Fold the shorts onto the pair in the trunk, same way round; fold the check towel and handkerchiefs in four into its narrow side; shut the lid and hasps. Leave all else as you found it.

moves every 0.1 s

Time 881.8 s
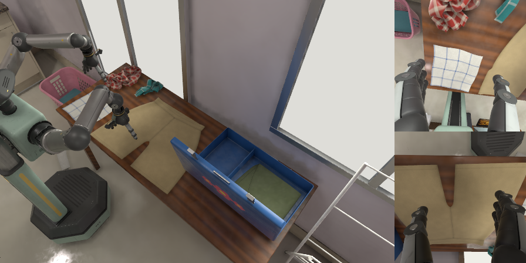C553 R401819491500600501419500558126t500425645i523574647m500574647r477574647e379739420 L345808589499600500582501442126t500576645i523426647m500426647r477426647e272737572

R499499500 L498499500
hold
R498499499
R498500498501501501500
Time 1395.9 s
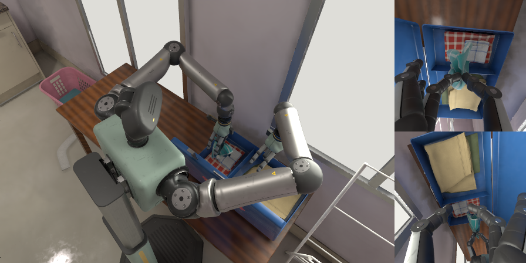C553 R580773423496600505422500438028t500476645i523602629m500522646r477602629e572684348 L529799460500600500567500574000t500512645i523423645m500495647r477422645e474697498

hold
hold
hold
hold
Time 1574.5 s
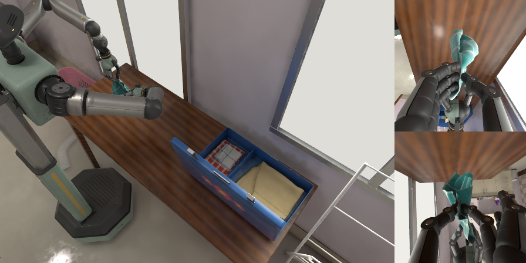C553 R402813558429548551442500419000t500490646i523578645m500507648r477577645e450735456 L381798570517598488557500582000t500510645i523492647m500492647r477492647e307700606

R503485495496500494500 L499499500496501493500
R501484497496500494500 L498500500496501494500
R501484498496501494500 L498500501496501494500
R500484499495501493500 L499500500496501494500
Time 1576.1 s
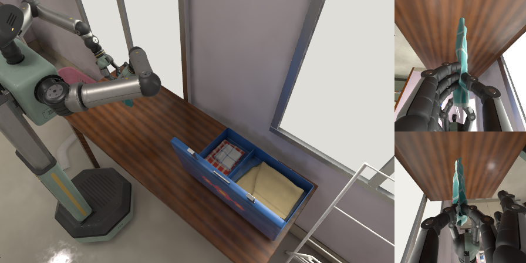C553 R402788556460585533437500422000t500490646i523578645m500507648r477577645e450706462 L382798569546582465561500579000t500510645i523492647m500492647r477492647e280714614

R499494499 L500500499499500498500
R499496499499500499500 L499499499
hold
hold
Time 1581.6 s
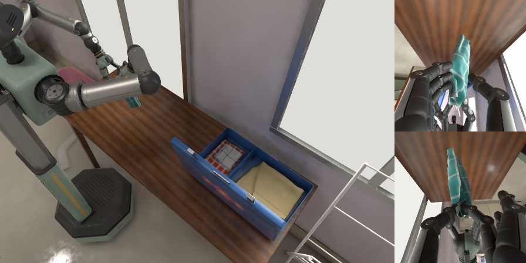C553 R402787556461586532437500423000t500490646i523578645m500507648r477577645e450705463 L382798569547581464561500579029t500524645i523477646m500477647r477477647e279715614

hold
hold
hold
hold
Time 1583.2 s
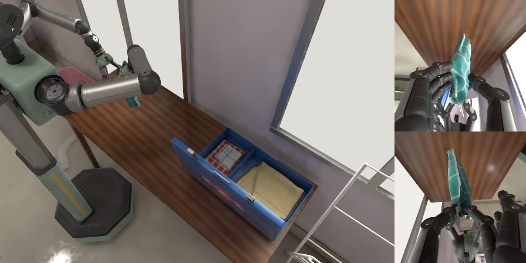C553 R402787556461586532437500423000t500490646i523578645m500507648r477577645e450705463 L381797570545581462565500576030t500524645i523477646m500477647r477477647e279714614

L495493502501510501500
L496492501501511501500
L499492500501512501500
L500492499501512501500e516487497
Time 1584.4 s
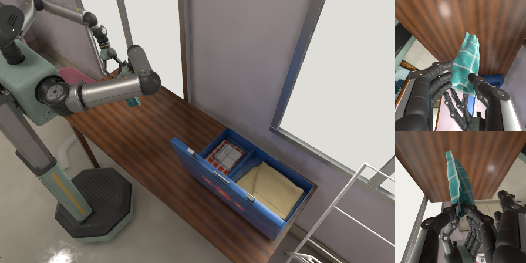C553 R402787556461586532437500423000t500490646i523578645m500507648r477577645e450705463 L381790570524585453589500545030t500524645i523477646m500477647r477477647e292703612

L499499499
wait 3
Ri500499500r500497501
Ri500497501r500496501
Ri500492503r500492503
Ri500492503r500492503
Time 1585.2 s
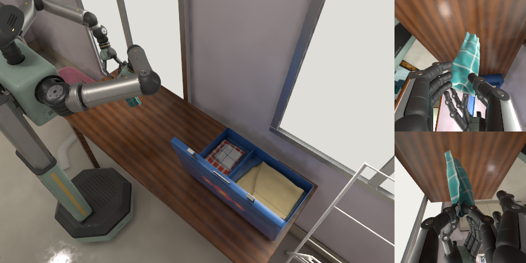C553 R402787556461586532437500423000t500490646i523575646m500507648r477574646e450705463 L381790570524585453589500545030t500524645i523477646m500477647r477477647e292703612

Ri500492503r500492503
Ri500492503r500492503
Ri500492502r500492502
Ri500491502r500491502
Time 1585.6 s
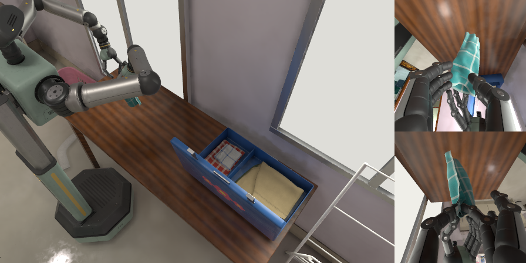C553 R402787556461586532437500423000t500490646i523565650m500507648r477564650e450705463 L381790570524585453589500545030t500524645i523477646m500477647r477477647e292703612

Ri500491502r500491502
Ri500491502r500491502
Ri500491502r500491501
Ri500491501r500491501
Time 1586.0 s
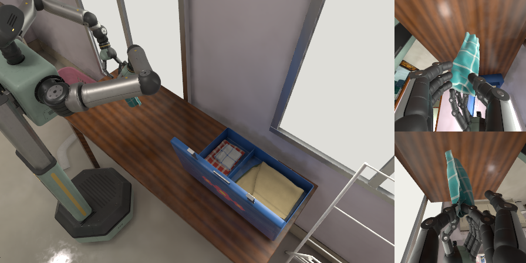C553 R402787556461586532437500423000t500490646i523555652m500507648r477554652e450705463 L381790570524585453589500545030t500524645i523477646m500477647r477477647e292703612

Ri500491501r500491501
Ri500491501r500491501 L498499500500499500500
Ri500491501r500491500 L497499500500498500500
Ri500491500r500491500 L496500499499496500500
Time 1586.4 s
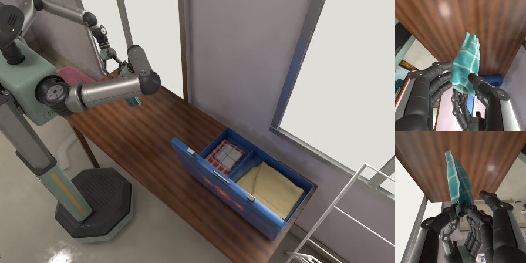C553 R402787556461586532437500423000t500490646i523545653m500507648r477543653e450705463 L381790570524585453589500546030t500524645i523477646m500477647r477477647e291703612

Ri500491500r500491500 L496500499499495499500
Ri500491500r500491500 L495499500499494499500
Ri500491500r500491499 L494499500499492499500
Ri500491499r500491499 L494499499499491499500
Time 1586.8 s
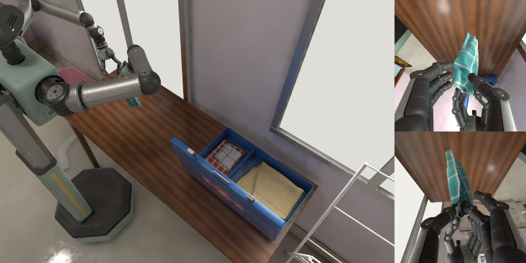C553 R402787556461586532437500423000t500490646i523536653m500507648r477534653e450705463 L380790570529584454585500553030t500524645i523477646m500477647r477477647e286705613

Ri500491499r500492499 L493499499499490499500
Ri500492499r500492499 L493499499498490499500
Ri500492499r500492499 L494499498498490498500
Ri500492498r500492498 L495500498499489498500
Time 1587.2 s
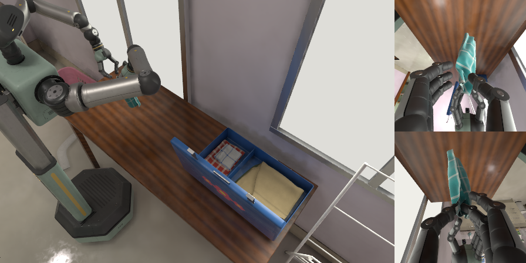C553 R402787556461586532437500423000t500490646i523526652m500507648r477525651e450705463 L377789570537582457576500565030t500524645i523477646m500477647r477477647e278708614

Ri500492498r500492498 L495500497499489499500
Ri500492498r500492498 L496499496498490499500
Ri500492498r500492498 L497499496498490499500
Ri500492498r500492497 L497500496499490498500
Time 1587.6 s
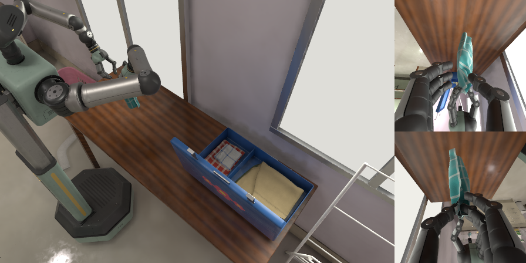C553 R402787556461586532437500423000t500489647i523515650m500506648r477515649e450705463 L376790568546581463563501578030t500524645i523477646m500477647r477477647e273710614

Ri500493498r500492497 L496500495500490498500
Ri500495498r500494497 L496500494499490498500e492503500
Rr500495498 L497501495499489498500e496502499
Ri500498498r500496498 L497501495499489499500
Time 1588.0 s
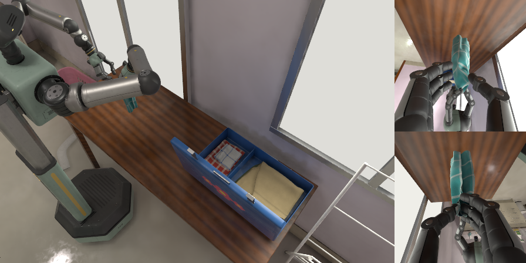C553 R402787556461586532437500423000t500490646i523509647m500507649r477507646e450705463 L375790567554579470549500587030t500524645i523477646m500477647r477477647e269712614

Ri500498498 L498501494499490499500
L498501494499491498500
Ri500499499 L498501494499492498500
L499500495500493499500
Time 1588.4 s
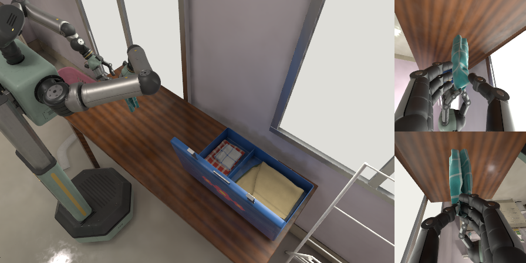C553 R402787556461586532437500423000t500490646i523507645m500507649r477505645e450705463 L375791565559577477536500593030t500524645i523477646m500477647r477477647e267714614

L499500495500495499500
L499500496500496499500
L499500497500497500500
hold
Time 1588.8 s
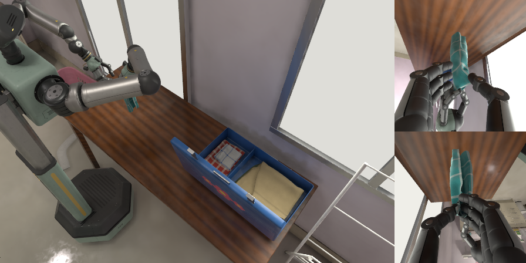C553 R402787556461586532437500423000t500490646i523506645m500507649r477505645e450705463 L375791563561577481531500595030t500524645i523477646m500477647r477477647e268715614

hold
hold
hold
hold
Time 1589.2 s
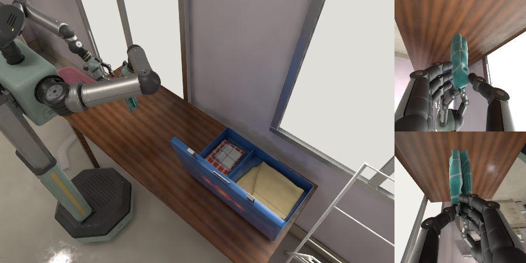C553 R402787556461586532437500423000t500490646i523506645m500507649r477505645e450705463 L375791563561577481530500595030t500524645i523477646m500477647r477477647e268715614

hold
hold
hold
hold
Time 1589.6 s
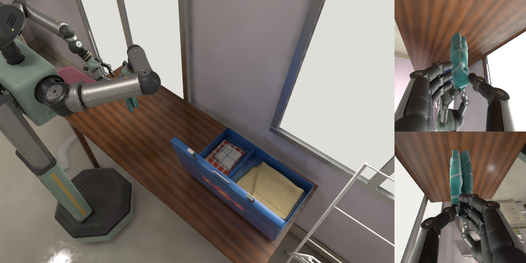C553 R402787556461586532437500423000t500490646i523506645m500507649r477505645e450705463 L375791563561577481530500595030t500524645i523477646m500477647r477477647e268715614

hold
hold
hold
hold
hold
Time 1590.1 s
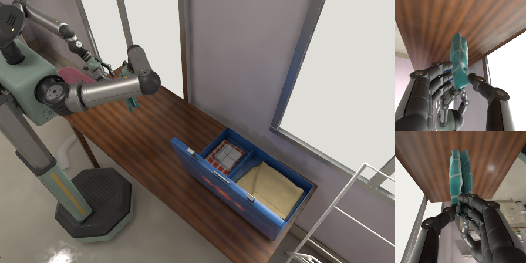C553 R402787556461586532437500423000t500490646i523506645m500507649r477505645e450705463 L375791563561577481530500595030t500524645i523477646m500477647r477477647e268715614

L499500500500501500500
L499500502500503500500
L499500504500505500500
L499500505500506500500
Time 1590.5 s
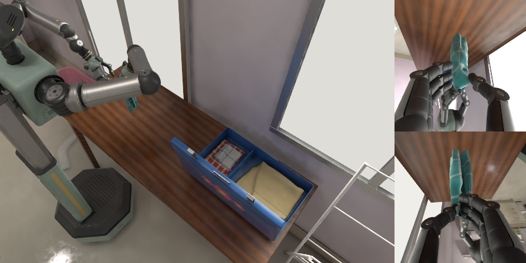C553 R402787556461586532437500423000t500490646i523506645m500507649r477505645e450705463 L374791565560577477535500594030t500524645i523477646m500477647r477477647e267715614

L500501506500508500500
L500501507500509500500
L501501508501511500500
L502501508501513500500
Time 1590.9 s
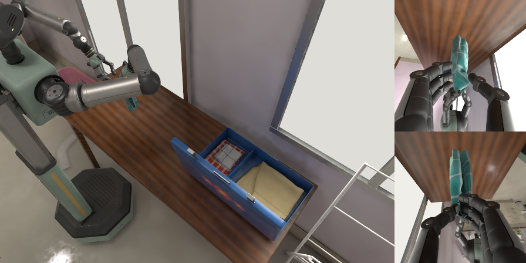C553 R402787556461586532437500423000t500490646i523506645m500507649r477505645e450705463 L375792568555577469549500587030t500524645i523477646m500477647r477477647e266715614

L503501508500513501500
L504501508500512501500
L506501507501512500500
L507501507501513500500e519493500
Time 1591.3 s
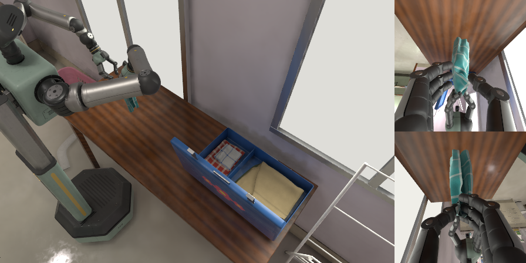C553 R402787556461587532437500423000t500490646i523506645m500507649r477505645e450705463 L377793572548578459565500576030t500524645i523477646m500477647r477477647e270714614

L508501507501513500500
L508500506501513501500
L508500505501512501500
L508500504500510500500
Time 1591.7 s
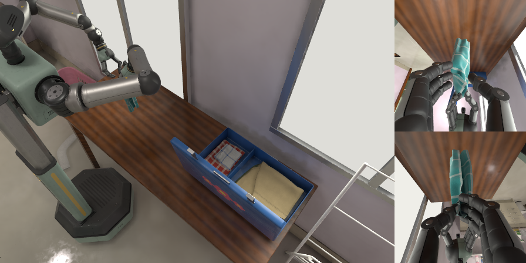C553 R402787556461586532437500423000t500490646i523506645m500507649r477505645e450705463 L381793574540578452577500564030t500524645i523477646m500477647r477477647e279711614

L506501503500508500500
L505500502501506500500
L504499501501505500500
L503499501500504500500
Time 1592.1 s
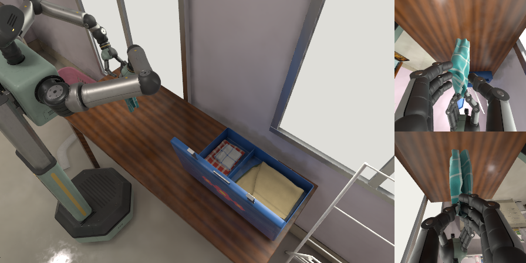C553 R402787556461586532437500423000t500490646i523506645m500507649r477505645e450705463 L383794576534579448584500554030t500524645i523477646m500477647r477477647e285710613

hold
hold
hold
L500499499501501500500
L502499498502503501500
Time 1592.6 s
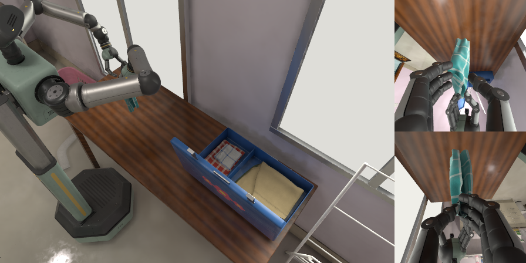C553 R402787556461586532437500423000t500490646i523506645m500507649r477505645e450705463 L384794576533579448585500553030t500524645i523477646m500477647r477477647e287709613

L504498498502504501500
L505497497502505501500
L505497496503507501500
L506498496503509501500
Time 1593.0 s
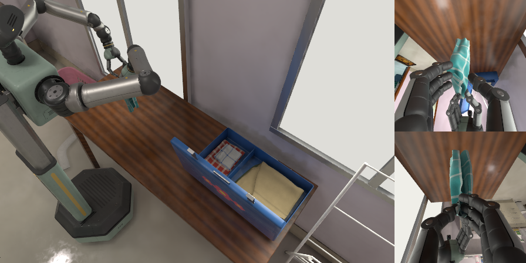C553 R402787556461586532437500423000t500490646i523506645m500507649r477505645e450705463 L386793575528581448588500548030t500524645i523477646m500477647r477477647e293707612

L506498495503510502500
L507497494504509502500
L506497493504509501500
L503498492504509501500
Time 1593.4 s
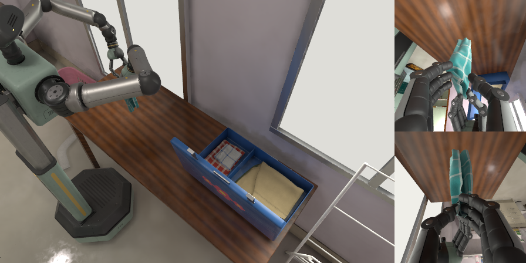C553 R402787556461586532437500423000t500490646i523506645m500507649r477505645e450705463 L389792573518584449595500533030t500524645i523477646m500477647r477477647e303703609

L501498491504507501500
L499499491503506501500
L498499492502505501500
L499499494501503500500
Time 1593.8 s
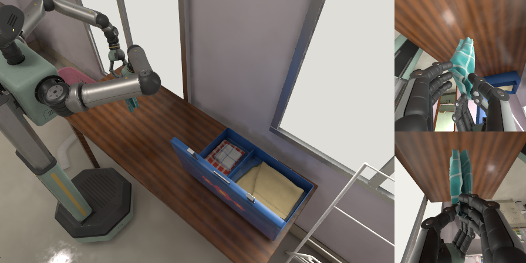C553 R402787556461586532437500423000t500490646i523506645m500507649r477505645e450705463 L389792570512586451597500524030t500524645i523477646m500477647r477477647e308700606

hold
L499499499500501500500
hold
hold
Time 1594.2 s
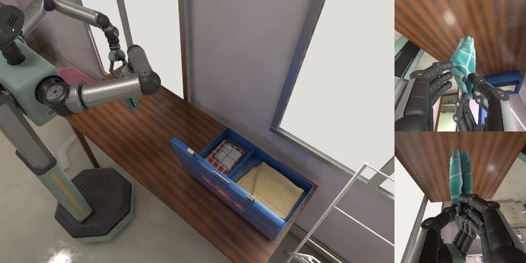C553 R402787556461586532437500423000t500490646i523506645m500507649r477505645e450705463 L390792569511587451598500522030t500524645i523477646m500477647r477477647e309700606

L499500497
L499500494
L500500492
L500500492
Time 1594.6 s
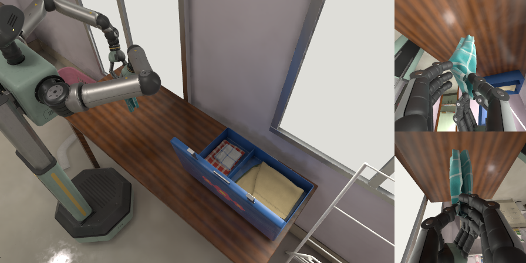C553 R402787556461586532437500423000t500490646i523506645m500507649r477505645e450705463 L390792567511587451598500522030t500524645i523477646m500477647r477477647e309700605

L500500495
hold
hold
hold
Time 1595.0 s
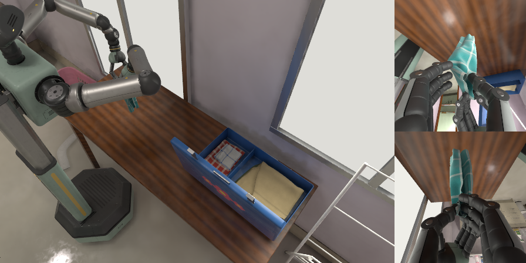C553 R402787556461586532437500423000t500490646i523506645m500507649r477505645e450705463 L390792566511587452598500522030t500524645i523477646m500477647r477477647e310701605

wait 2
Lt500497500i500502500m500503500r500502500
Lt500495500i500505500m500506500r500505500
Lt500495500r500505500
Lt500495500i500505500m500506500r500505500
Lt500495500i500505500m500506500r500505500
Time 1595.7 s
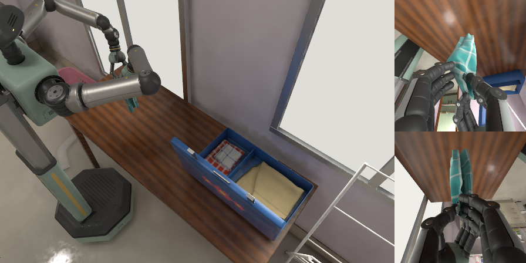C553 R402787556461586532437500423000t500490646i523506645m500507649r477505645e450705463 L390792566511587451598500522019t500520645i523482647m500483647r477482647e310701605

Lt500495500i500505500m500506500r500505500
Lt500495500i500505500m500506500r500505500
Lt500495500i500505500m500506500r500505500
Lt500495500i500505500m500506500r500505500
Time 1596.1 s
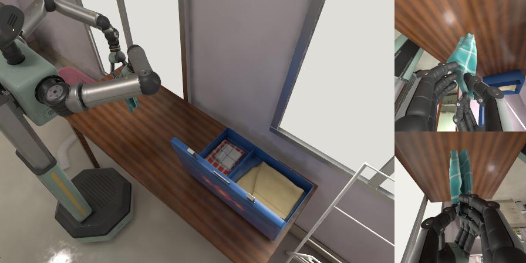C553 R402787556461586532437500423000t500490646i523506645m500507649r477505645e450705463 L390792566511587451598500522009t500515645i523487647m500489647r477486647e310701605

Lt500495500i500505500m500506500r500505500
Lt500495500i500505500m500506500r500505500
Lt500495500i500505500m500506499r500506500
Lt500494500i500505500m500506499r500506500
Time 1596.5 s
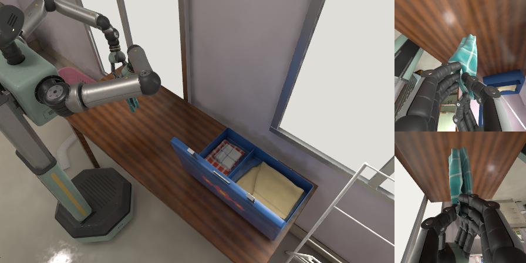C553 R402787556461586532437500423000t500490646i523506645m500507649r477505645e450705463 L390792566511587451598500522000t500511646i523492647m500494648r477492647e310701605

Lt500493499i500505500r500506500
Lt500498499i500505500m500504499r500505500
Lt500494497i500502499m500507497r500502499
Lt500488495i500504498m500510496r500504498
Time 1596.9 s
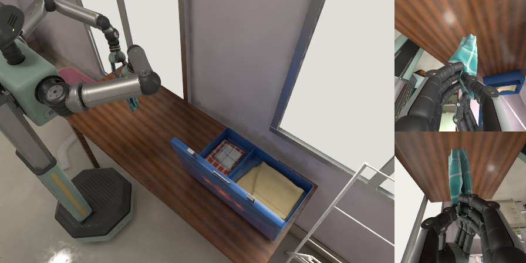C553 R402787556461586532437500423000t500490646i523506645m500507649r477505645e450705463 L390792566511587451598500522000t500510646i523498647m500493649r477498647e310701605

Lt500483493i500505497m500512495r500506497
Lt500483492m500513495
hold
Li500502499
